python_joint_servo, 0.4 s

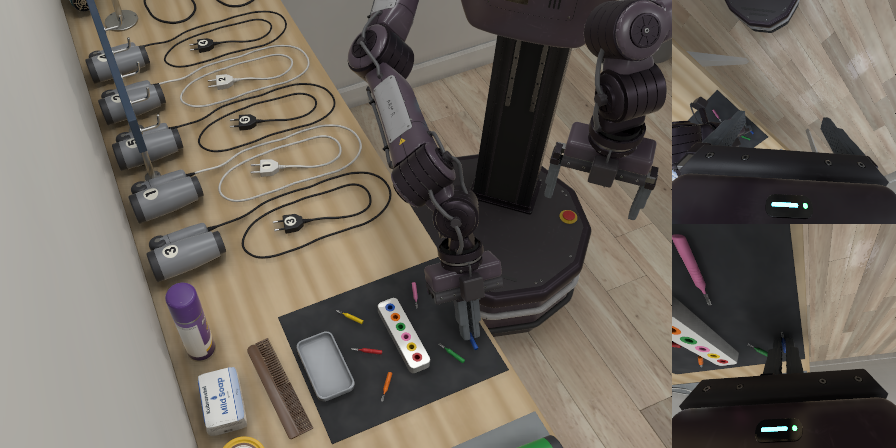R joints 68 -1 -57 43 -58 -34 69, 690 72 16, 40 30 -87, -61 79 0, 5. L joints 130 28 -121 85 -84 35 138, 537 192 222, 0 0 -100, 0 100 0, 110. Torso joints 643. Camera 1309 145 1064, -56 -27 -79, -38 92 -4
right.servo_j([1.184, -0.011, -1.001, 0.759, -1.015, -0.588, 1.204])
right.gripper.move(0.005)
left.servo_j([2.267, 0.494, -2.117, 1.476, -1.464, 0.611, 2.417])
left.gripper.move(0.110)
torso.move(0.643)

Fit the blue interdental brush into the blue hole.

right.servo_j([1.216, -0.002, -1.000, 0.792, -1.072, -0.613, 1.206])
right.gripper.move(0.000)
left.servo_j([2.267, 0.494, -2.117, 1.477, -1.464, 0.610, 2.418])
